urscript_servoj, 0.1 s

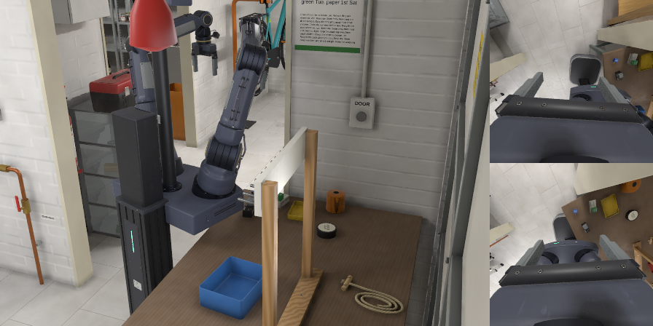R joints -32 16 11 76 -18 101 41, 373 -61 491, 0 0 -100, 0 -100 0, 110. L joints -10 11 4 71 -21 103 10, 424 251 491, 0 0 -100, 0 -100 0, 110. Torso joints 580. Base. Camera -1164 -1401 1012, 69 62 -39, 66 -75 -2
servoj([-0.5665, 0.2856, 0.1847, 1.3264, -0.3123, 1.7714, 0.7241]) # right
rq_move(0) # right
servoj([-0.1718, 0.1848, 0.0763, 1.2401, -0.3599, 1.7900, 0.1809]) # left
rq_move(0) # left
set_torso([0.580])
set_base([0.000, 0.000, 0.0000])

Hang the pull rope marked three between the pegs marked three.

servoj([-0.5664, 0.2833, 0.1849, 1.3282, -0.3120, 1.7704, 0.7242]) # right
servoj([-0.1730, 0.1836, 0.0769, 1.2412, -0.3609, 1.7903, 0.1823]) # left
set_base([0.009, 0.003, 0.0191])
